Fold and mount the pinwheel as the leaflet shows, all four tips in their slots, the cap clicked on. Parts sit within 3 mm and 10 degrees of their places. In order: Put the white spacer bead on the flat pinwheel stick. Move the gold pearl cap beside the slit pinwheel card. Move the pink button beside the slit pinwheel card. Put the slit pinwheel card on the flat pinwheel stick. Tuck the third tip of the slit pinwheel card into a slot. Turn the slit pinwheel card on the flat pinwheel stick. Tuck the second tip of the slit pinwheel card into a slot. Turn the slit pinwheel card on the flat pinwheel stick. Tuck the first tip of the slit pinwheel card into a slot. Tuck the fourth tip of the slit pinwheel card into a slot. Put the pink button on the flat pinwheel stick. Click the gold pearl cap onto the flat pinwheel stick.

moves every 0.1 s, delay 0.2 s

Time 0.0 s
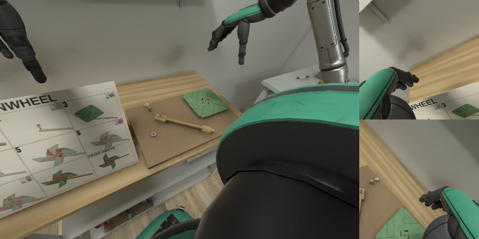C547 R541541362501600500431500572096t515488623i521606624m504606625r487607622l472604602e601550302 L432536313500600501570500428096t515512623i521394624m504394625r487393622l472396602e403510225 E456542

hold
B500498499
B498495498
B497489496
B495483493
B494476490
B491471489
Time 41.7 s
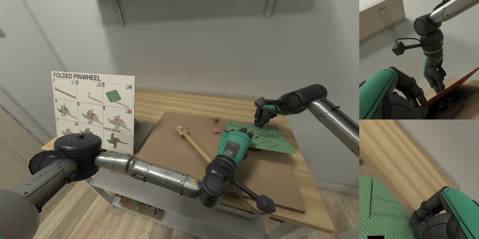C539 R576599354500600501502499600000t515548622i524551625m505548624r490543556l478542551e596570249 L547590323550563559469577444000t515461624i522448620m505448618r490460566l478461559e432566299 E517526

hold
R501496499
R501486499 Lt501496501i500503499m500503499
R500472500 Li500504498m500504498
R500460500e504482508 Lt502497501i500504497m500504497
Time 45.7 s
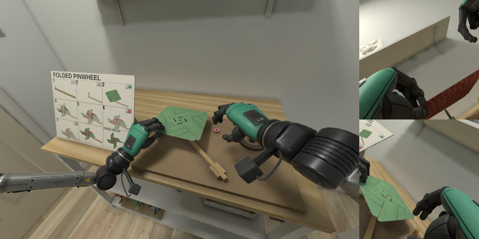C539 R523569319479583552470444577034t515522624i524571626m506571625r490540566l479539559e599584229 L477583337559534573475594476000t516462625i522451618m505452616r490460566l478461559e379543266 E517526

R477502491506497503500
R488501496504498502500
hold
R500500500500500500500
hold
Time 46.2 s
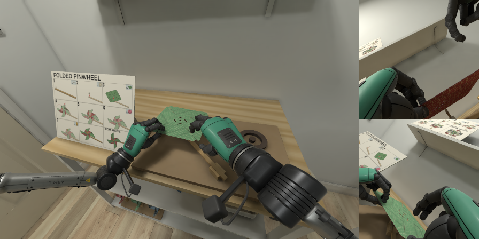C539 R508570313471574561469433567034t515522624i524571626m506571625r490540566l479539559e591592225 L477584338559534573475594476000t516462625i522451618m505452616r490460566l478461559e379543267 E517526

hold
L499505499501501501500
R500501500 L498510499
R500509500501500500500 L498513500
R500518499503500501500 L500512500
R501525499504500502500 L500513500
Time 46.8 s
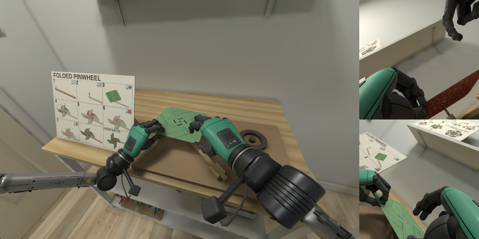C539 R508570313471574561469433567034t515522624i524571626m506571625r490540566l479539559e591592226 L477585337559534573474594477000t516462625i522451618m505452616r490460566l478461559e380544267 E517526

R501528500504500502500 L500514499
R500529500505500502500 L500514500
R499529501505500502500 L500514500
R497528506505500503500 L500509500
R495525512506500503500 Lt500500499
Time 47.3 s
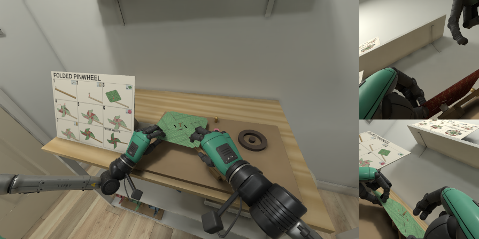C539 R508583314469569566471427562034t515522624i524571626m506571625r490540566l479539559e589597212 L477593338559534573474594477000t516462625i522451618m505451616r490460566l478461559e382547271 E517526

R495521514506500503500 Lt499500498
R495515513504500502500 Lt499500498
R497508508502500501500 Lt499496497
Lt500492497i500502499m500503498
Lt500490499m500503498
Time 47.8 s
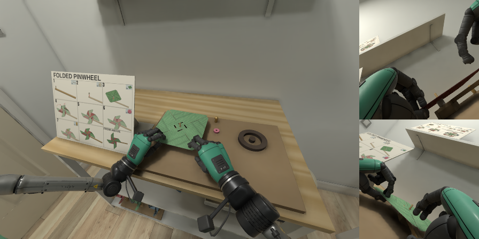C539 R506593319466562571474422556034t515522624i524571626m506571625r490540566l479539559e582601208 L477594337559534573474594477000t515466624i521453617m505453615r490460566l478461559e383548271 E517526

hold
hold
Lt499497500
R499500501t500502500i500496499m500498500 Lt500495498
R497500505500501500500t500504500i500494499m500496500e497501505 Lt500492498
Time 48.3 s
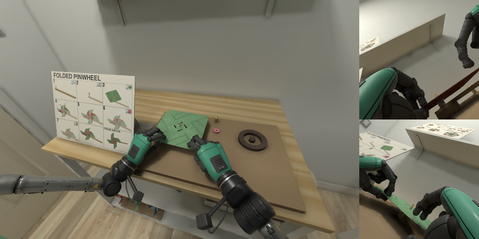C539 R505594320466562571474421556034t515522624i524571626m506571625r490540566l479539559e581601209 L477594337559534573474594477000t515464625i522452618m505453615r490460566l478461559e382548271 E517526

R494500509i500495500m500496500e493503509 Lt501489497
R494497509501501500500t500504500i500497500m500496500e494502510 Lt501488496
R496493507t500503500i500497500m500496500e498500511 Lt501486495
R498486505499500499500t500503500i500496500m500496500e503496513
R498483504498500499500t500503500i500496500m500496500e506494517
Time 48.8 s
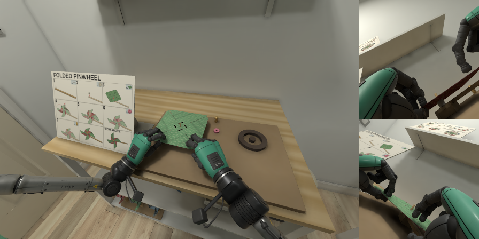C539 R503593323467561572474421556024t515527624i524565625m506566625r490540566l479539559e579602212 L477594337559534573474594477000t515464625i522452618m505453615r490460566l478461559e382547271 E517526

R498481505497500498500t500504500i500496500m500496500e507492521
R498483507496500498500t500504500i500496500m500496500e507492523
R497484508495500498500t500504500i500496500m500496500e505491524
R496486508495500498500t500504500i500496500m500496500e503491522
R497489506496500498500t499504500i500496500m500496500e502492520
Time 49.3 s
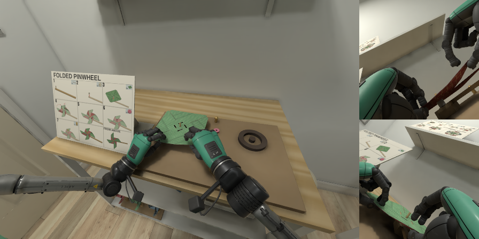C539 R503586325469565570473424559014t515531624i524560625m506560625r490540566l479539559e582599220 L477594337559534573474594477000t515463624i522452618m505452615r490460566l478461559e382548271 E517526

R497492505496500498500t499504500i500496500m500496500
R498495504495500498500t500505500i500495500m500496500
R498495504495500498500t500505500i500496500m500495500
R498497503493500497500t500505500i500497500
R498498504491500496500t500502500i500499500m501500500
